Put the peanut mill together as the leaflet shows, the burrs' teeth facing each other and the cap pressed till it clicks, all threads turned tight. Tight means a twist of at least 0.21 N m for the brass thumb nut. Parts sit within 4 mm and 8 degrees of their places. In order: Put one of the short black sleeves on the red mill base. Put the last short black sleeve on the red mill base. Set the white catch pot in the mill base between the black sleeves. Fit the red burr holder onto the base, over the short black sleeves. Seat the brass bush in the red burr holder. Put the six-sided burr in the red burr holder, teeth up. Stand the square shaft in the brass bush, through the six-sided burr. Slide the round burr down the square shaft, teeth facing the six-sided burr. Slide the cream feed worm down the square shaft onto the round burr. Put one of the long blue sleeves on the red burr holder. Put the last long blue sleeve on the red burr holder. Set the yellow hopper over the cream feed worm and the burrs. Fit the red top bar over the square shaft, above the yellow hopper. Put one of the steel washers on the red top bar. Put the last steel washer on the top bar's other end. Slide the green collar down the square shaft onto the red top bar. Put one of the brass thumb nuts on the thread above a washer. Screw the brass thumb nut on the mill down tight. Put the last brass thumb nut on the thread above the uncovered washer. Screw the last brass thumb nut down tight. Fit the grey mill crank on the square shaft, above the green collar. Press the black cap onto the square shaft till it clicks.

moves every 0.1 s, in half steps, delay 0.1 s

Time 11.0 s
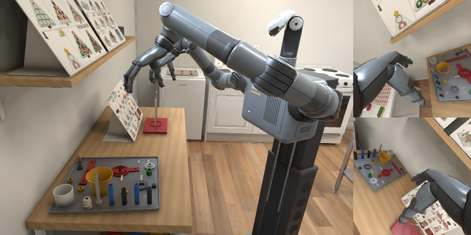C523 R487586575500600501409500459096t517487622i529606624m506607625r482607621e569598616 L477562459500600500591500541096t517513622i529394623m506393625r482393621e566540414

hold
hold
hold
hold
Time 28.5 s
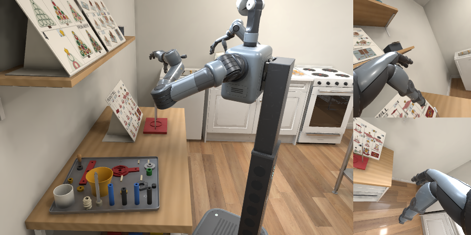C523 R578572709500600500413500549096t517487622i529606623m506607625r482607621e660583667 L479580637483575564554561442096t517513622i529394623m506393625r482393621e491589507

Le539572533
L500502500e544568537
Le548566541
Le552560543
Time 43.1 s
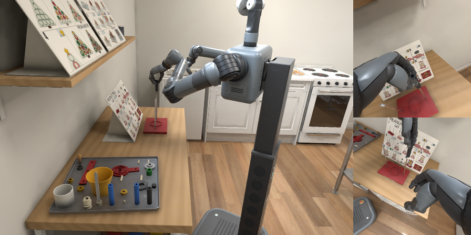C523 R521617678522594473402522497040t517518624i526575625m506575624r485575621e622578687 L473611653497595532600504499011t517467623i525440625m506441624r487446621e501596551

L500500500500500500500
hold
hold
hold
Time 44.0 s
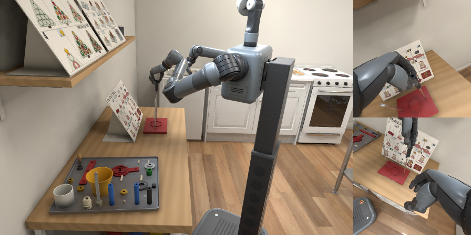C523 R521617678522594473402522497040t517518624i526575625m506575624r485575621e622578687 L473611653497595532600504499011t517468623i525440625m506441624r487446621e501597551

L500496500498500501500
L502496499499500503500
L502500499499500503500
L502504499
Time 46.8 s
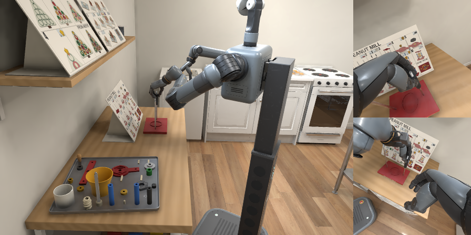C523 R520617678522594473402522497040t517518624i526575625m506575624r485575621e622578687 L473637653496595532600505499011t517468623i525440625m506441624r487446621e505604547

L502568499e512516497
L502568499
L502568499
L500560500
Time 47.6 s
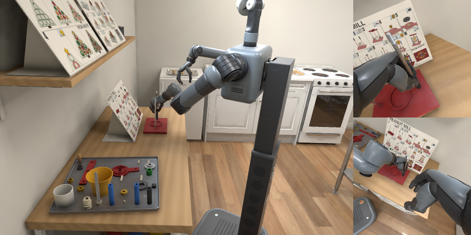C523 R520617678522594473402522497040t517518624i526575625m506575624r485575621e622578687 L473662653496595532600505499011t517467623i525440625m506441624r487446621e511610547

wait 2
L500500500t501493498i500506498m500503499
Lt499500500i500501500m500501500
Lt500501500i500499500m500499500r500499500
Lt500502500i500499500m500498500r500498500
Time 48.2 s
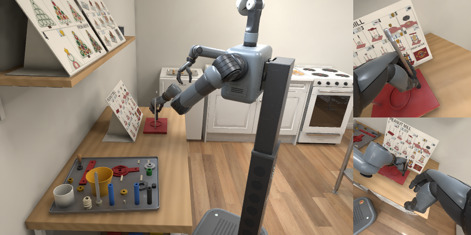C523 R521617678522594473402522497040t517518624i526575625m506575624r485575621e622578687 L473663653496595532600505499012t517468624i525438625m506440625r487446621e511610547

Lt500502500i500498500m500497500r500497500
Lt500503500i500497500m500497500r500496500
Lt500508500i501491499m500490500r499489500
Lt500508500i501491499m500490500r499485500
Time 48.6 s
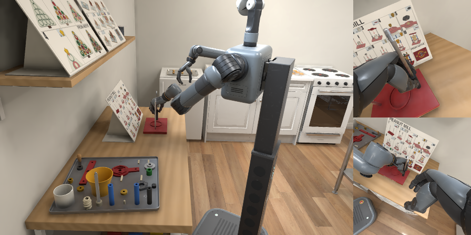C523 R521617678522594473402522497040t517518624i526575625m506575624r485575621e622578687 L473663653496595532600505499021t517472624i525435625m506436625r486441621e511610547

Lr499487500
Li500497500r499492500
hold
hold
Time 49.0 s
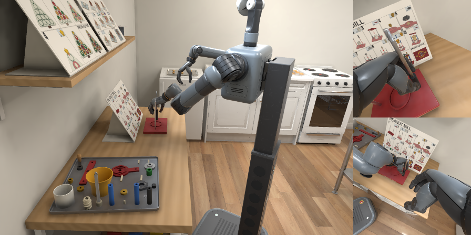C523 R521617678522594473402522497040t517518624i526575625m506575624r485575621e622578687 L473663653496595532600505499034t517478624i526428624m506428625r485428621e511610547

L502490499
L502476496
L517472473499496498500e490504473
L544482433499492498500e496522437
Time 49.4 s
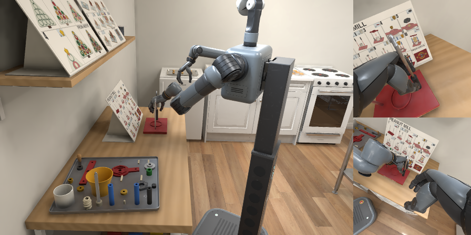C523 R521617678522594473402522497040t517518624i526575625m506575624r485575621e622578687 L474659652496595532600505499034t517478624i526428624m506428625r485428621e511610546

L565492404502490499500e507534411
L571496393502488499500e516536408
L571498393500488500500e523532411
L569500392500488500500e527524411
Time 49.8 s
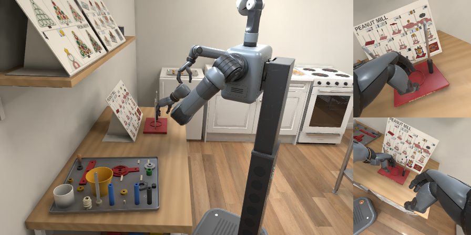C523 R521617678522594473402522497040t517518624i526575625m506575624r485575621e622578687 L487657631494594533600504507034t517478624i526428624m506428625r485428621e511616529

L557502390499488498500e530516407
L543502382499486498500e530506400
L523500378502486499500e525494395
L506500372502486499500e522478388
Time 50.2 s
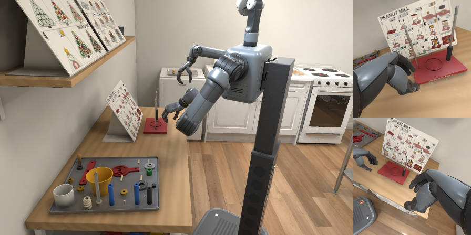C523 R521617678522594473402522497040t517518624i526575625m506575624r485575621e622578687 L498657607491594533598504517034t517478624i526428624m506428625r485428621e518620508

L494502372499486498500e522464388
L490502373499486498500e525450388
L489500375500484500500e527438392
L489498375500484500500e528424396
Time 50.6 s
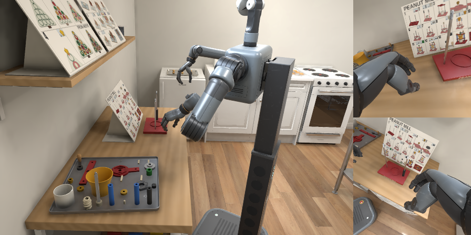C523 R520617678522594473402522497040t517518624i526575625m506575624r485575621e622578687 L496657578488594532596502528034t517478624i526428624m506428625r485428621e523612483

L489500375500486500500e526406402
L488500374500486500500e523390411
L486500375501486502500e518376426
L488500378500486500500e510364444
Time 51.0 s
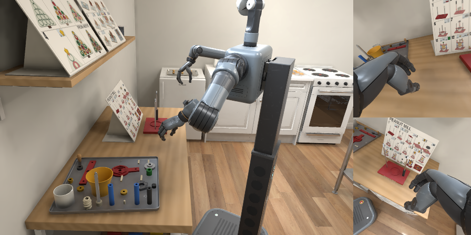C523 R521617678522594473402522497040t517518624i526575625m506575624r485575621e622578687 L494657550485594532592502538034t517478624i526428624m506428625r485428621e528591461

L487500376500486500500e509356461
Re500500500 L486498375500486500500e501352486
L492500399500488500500e488378503
L496500444e487432510
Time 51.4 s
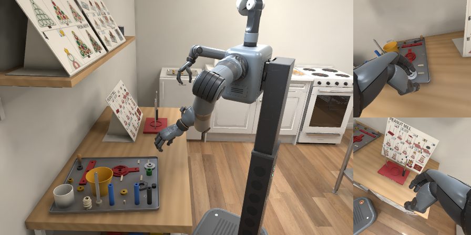C523 R521617678522594473402522497040t517518624i526575625m506575624r485575621e622578687 L491656523482593531588502547034t517478624i526428624m506428625r485428621e530559452

L496500470500496500500e494468509
L496500479
L498500478500498500500
L500500481500498500500e504488502
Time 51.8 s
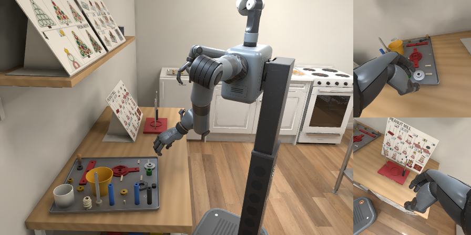C523 R520617678522594473402522497040t517518624i526575625m506575624r485575621e622578687 L490657516481593531587501550034t517478624i526428624m506428625r485428621e527548455

L500500481500496500500e523500488
L499502479e540510478
L498500478500498500500e559518471
L496498474e592536462
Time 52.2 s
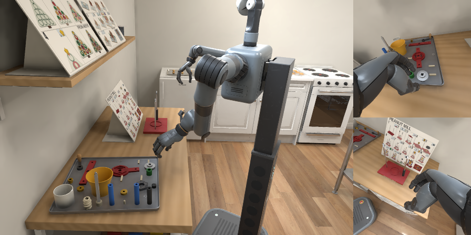C523 R521617678522594473402522497040t517518624i526575625m506575624r485575621e622578687 L490657512481593531586501552034t517478624i526428624m506428625r485428621e531547453

L496498474498496501500e634566455
L498498473e670596471
L500498465501496502500e682600498
L498498454501496502500e662590527
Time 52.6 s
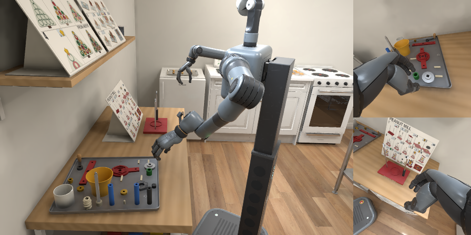C523 R520617678522594473402522497040t517518624i526575625m506575624r485575621e622578687 L489656506480593530584501553034t517478624i526428624m506428625r485428621e559561445

L497500453500494500500e629572538
L495500454500494500500e596556542
L494500452500494500500e573542539
L492500425500492500500e568538545
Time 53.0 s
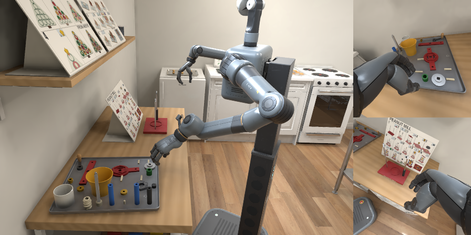C523 R521617678522594473402522497040t517518624i526575625m506575624r485575621e622578687 L488656496479593530582501557034t517478624i526428624m506428625r485428621e588576452

L491500393500488500500e561534545
L490500377501486502500e539522533
L488500374501486502500e518510515
L487498384500486500500e501502502
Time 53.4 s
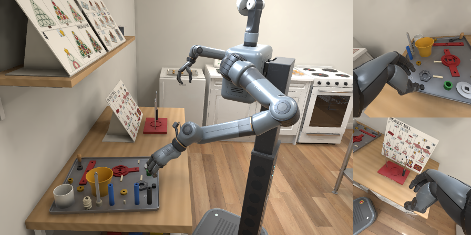C523 R521617678522594473402522497040t517518624i526575625m506575624r485575621e622578687 L486656472476593529577500564034t517478624i526428624m506428625r485428621e600583460

L487500395500486500500e492500495
L491506424500490500500e492508498
L497514453e495524508
L499512479
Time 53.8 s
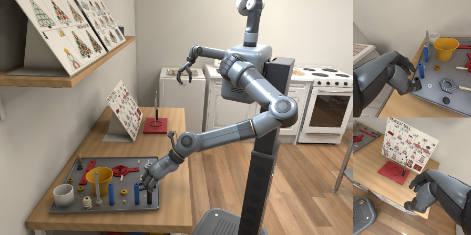C523 R520617678522594473402522497040t517518624i526575625m506575624r485575621e622578687 L483657452474593528572499570034t517478624i526428624m506428625r485428621e599583460

L499504494498498501500
L500500500
hold
hold
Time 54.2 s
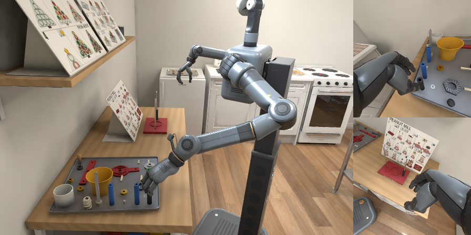C523 R521617678522594473402522497040t517518624i526575625m506575624r485575621e622578687 L483659451474593527571500570034t517478624i526428624m506428625r485428621e599586461

hold
L496508505
L492516510e494530513
L488522512e494542520
L490526511e493538519
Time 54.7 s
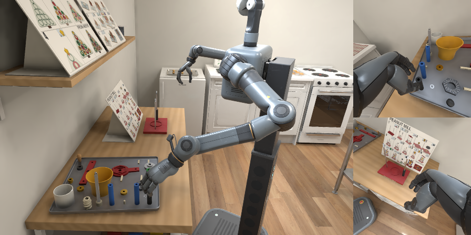C523 R521617678522594473402522497040t517518624i526575625m506575624r485575621e622578687 L482660452473593527571500570034t517478624i526428624m506428625r485428621e598589462

L493528507e491528512
L496524505e492520510
L498518501
L500512500
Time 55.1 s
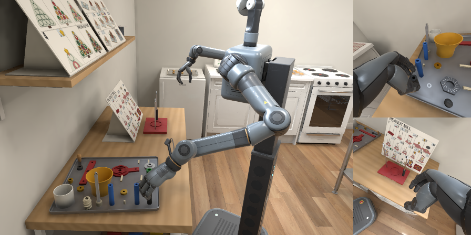C523 R520617678522594473402522497040t517518624i526575625m506575624r485575621e622578687 L481666453474593527571500570034t517478624i526428624m506428625r485428621e597595465

L502506499
L500502500
hold
hold
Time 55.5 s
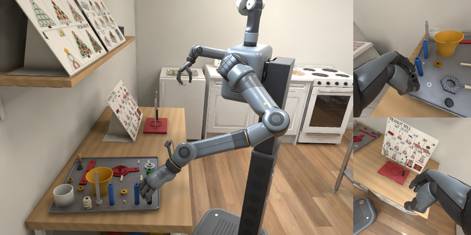C523 R521617678522594473402522497040t517518624i526575625m506575624r485575621e622578687 L481668453474593527571500570034t517478624i526428624m506428625r485428621e596596466

Lt500496500i500502500m500503500r500503500
Lt500494500i500504500m500505500r500505500
Lt500494500m500505500r500505500
Lt500495500i500504500m500505500r500505500
Lt500496500i500504500m500505500r500505500
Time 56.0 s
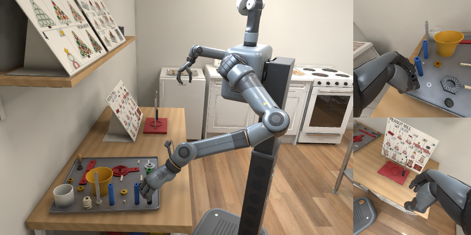C523 R521617678522594473402522497040t517518624i526575625m506575624r485575621e622578687 L481668453474593527571500570025t517473624i526431624m506432625r486432621e596596466

Lt500496500i500504500m500505500r500505500
Lt500496500i500504500m500505500r500506500
Lt500496500i500504500m500505500r501506500
Lt500496500i500504500m500505500r501506500
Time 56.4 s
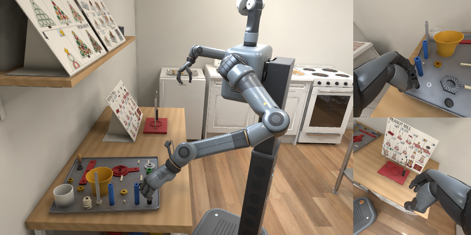C523 R521617678522594473402522497040t517518624i526575625m506575624r485575621e622578687 L481668453474593527571500570015t517469624i525436625m506438625r486439621e596596466

Lt500501500i500502500m500501500r501506500
Lt500494498i500502499m500501499r500502500
Lt501487496i500505498m500502498
Lt501482494i499507498m500504498
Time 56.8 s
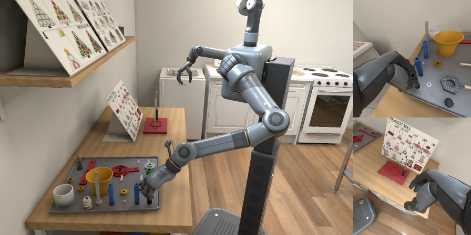C523 R521617678522594473402522497040t517518624i526575625m506575624r485575621e622578687 L481668453474593527571500570013t517468624i525437625m506440625r487444621e596596466

L500494500t502485495i499508498
L501484502m500506498
L501474502i499509497
L502468499502498499500
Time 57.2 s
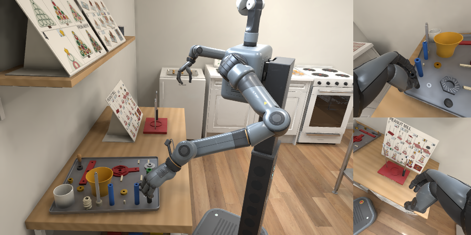C523 R520617678522594473402522497040t517518624i526575625m506575624r485575621e622578687 L481665454474593527571500570011t517466623i525437625m506439625r487444621e597596466

L502468499e507490496
L500472500e508502505
L500484500e504504507
L500494500e499502503
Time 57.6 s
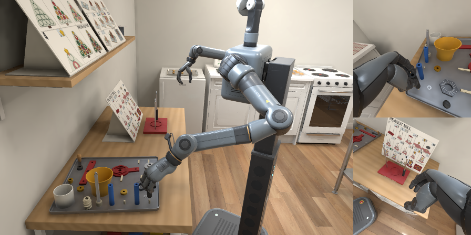C523 R521617678522594473402522497040t517518624i526575625m506575624r485575621e622578687 L481659453474593527571499571011t517466623i525437624m506440625r487444621e598594465

hold
hold
L492482510500502500500e498506504
L480464524500506500500e494518509
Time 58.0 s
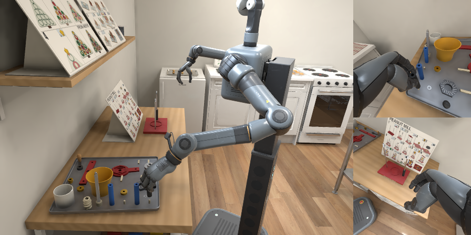C523 R521617678522594473402522497040t517518624i526575625m506575624r485575621e622578687 L480657454474593527571499570011t517466623i525437624m506440625r487444621e598594466

L459452548498510501500e477536512
L442444571497512499500e458534497
L433440581499514498500
L433440581500516500500
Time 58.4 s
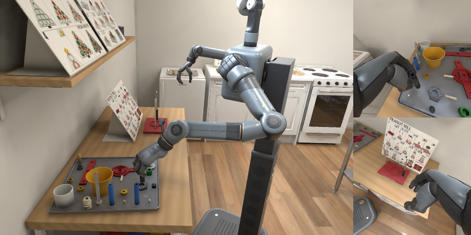C523 R521617678522594473402522497040t517518624i526575625m506575624r485575621e622578687 L471647466476593528576500565011t517466623i525437624m506440625r487444621e593600467

L433440579501516502500
L432438580499516503500
L433438581498516501500e407498475
L435440582500516500500
